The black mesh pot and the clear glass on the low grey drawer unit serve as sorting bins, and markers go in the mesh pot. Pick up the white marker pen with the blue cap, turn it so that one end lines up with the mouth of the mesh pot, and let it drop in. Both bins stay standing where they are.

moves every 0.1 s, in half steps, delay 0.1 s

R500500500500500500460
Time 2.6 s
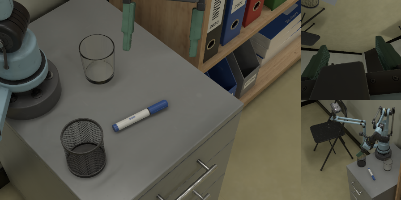C553 R506638384492581442599502489094

R500500500498516489460
R500500500496540471460
R500500500494568452500
R500500500492586437463
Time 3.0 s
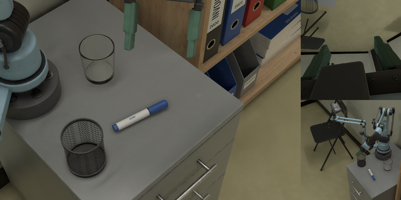C553 R506638384492581442593486467074

R500500500490596431500
R500500500489602427500
R500500500489602427500
R500500500490602426500
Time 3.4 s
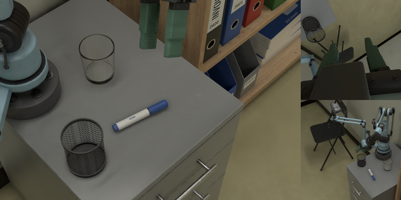C553 R506638384492581442541449424052

R500500500490602426500
R500500500490604426500
R500500500490602426500
R500500500490602429500
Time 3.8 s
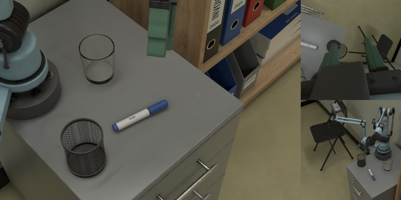C553 R506638384492581442461444427052

R500500500490602426500
R500500500490602426500
R500500500490602426500
R500500500490602429500
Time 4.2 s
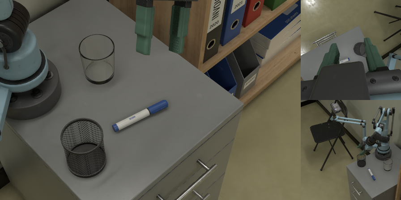C553 R506638384492581442406474477052

R500500500490598429500
R500500500490594431500
R500516503498572443500
R500542508508542455500
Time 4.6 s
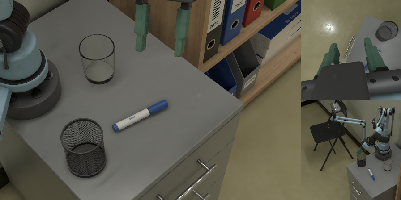C553 R506639384493581442408517535052

R501564513516516461500
R501572516519506464500
R501572516520506466500
R501572516519506467500
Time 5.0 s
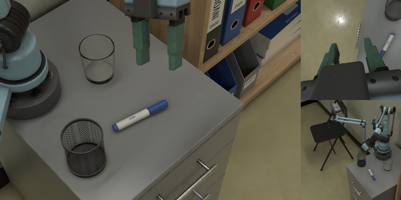C553 R506652387509587452418533546052

R501570516519506467500
R500570518522506467500
R500570518523508469500
R499570520526508472500
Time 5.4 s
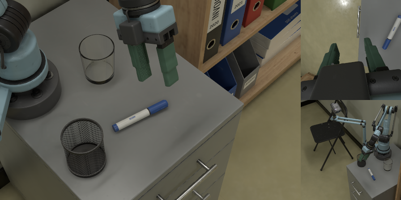C553 R506665390526589463428543555052

R496570522527508473500
R494570524530510476500
R493568528532510482500
R491566529536510487500
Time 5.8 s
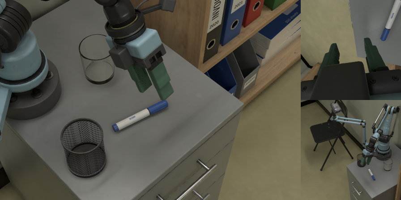C553 R505679394538590478439542567052

R487564530539510492500
R486560529537510496500
R481558530538510501500
R478556530538508504500
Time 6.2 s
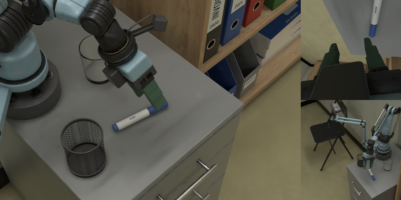C553 R502690400541591498445526580052

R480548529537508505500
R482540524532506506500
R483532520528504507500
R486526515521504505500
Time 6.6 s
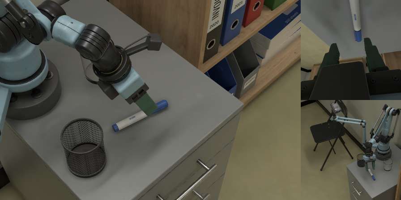C553 R499699405538591517448506585052

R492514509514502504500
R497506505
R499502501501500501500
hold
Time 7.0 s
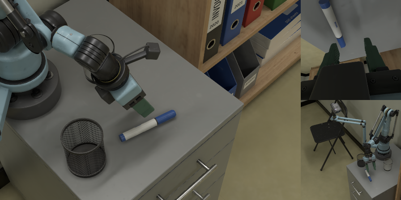C553 R498701406537590522449500586052

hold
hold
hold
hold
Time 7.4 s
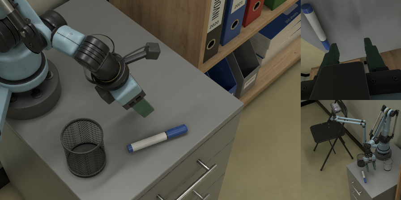C553 R498701406537591521449500586052

hold
hold
R512498481500506500500
R525498459501510499500
R542500433501516499500
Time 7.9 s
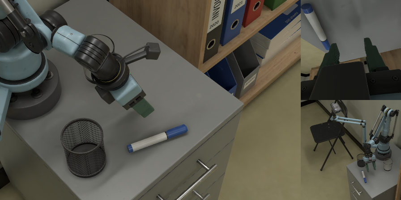C553 R499700404537591521451500587052

R548508425502518496500
R536526441502516496500
R517546468502512493494
R503552489
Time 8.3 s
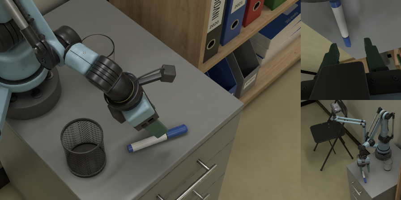C553 R506703393541589518460500592052

R500548497500502497478
R500536500
R499526501
R499514501
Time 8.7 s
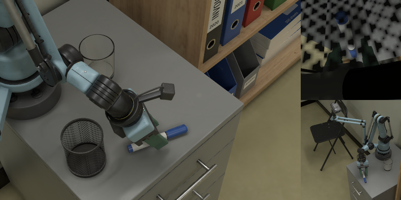C553 R507712392543588518462500592029

hold
hold
R500500500500500500470
hold
hold
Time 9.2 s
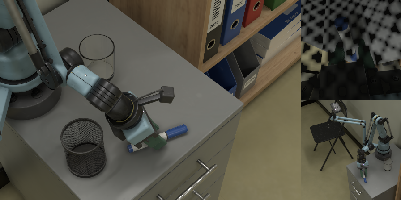C553 R506713392543589518462500592030

hold
hold
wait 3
R504486499493500501500
R506470498484498501500
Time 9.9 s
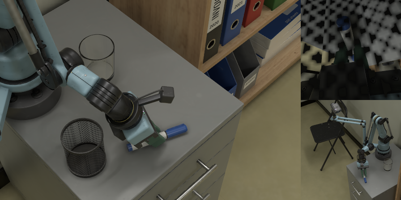C553 R506713392543589518462500592015

R506456495475496499500
R503450492469496498500
R499448487463494501500
R493448483460494503500
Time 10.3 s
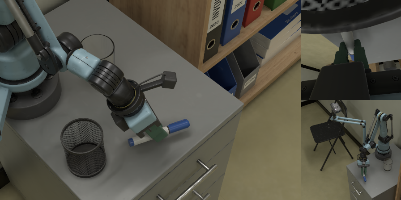C553 R507705391543590504460516590015

R487452479458492507500
R483454478458490510500
R479456479461490516500
R476458479463490522500
